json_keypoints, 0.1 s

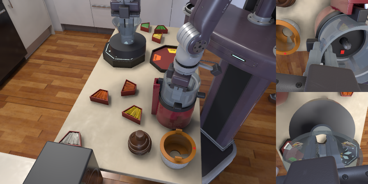R 359 -259 305, -1 0 -100, 76 -66 -1, 18. L 339 8 194, -2 -7 -100, -84 -54 6, 10. Base. Camera 709 297 678, -40 -56 -72, -81 58 0
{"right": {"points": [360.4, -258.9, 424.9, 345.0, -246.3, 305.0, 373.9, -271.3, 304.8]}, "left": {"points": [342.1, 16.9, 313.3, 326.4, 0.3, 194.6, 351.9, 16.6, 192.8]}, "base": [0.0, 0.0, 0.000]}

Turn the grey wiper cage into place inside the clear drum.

{"right": {"points": [360.4, -259.0, 425.2, 343.5, -245.2, 305.4, 375.3, -272.7, 305.1]}, "left": {"points": [348.5, 11.4, 310.6, 333.3, 0.1, 191.6, 350.4, 11.2, 190.2]}, "base": [0.0, 0.1, 0.000]}
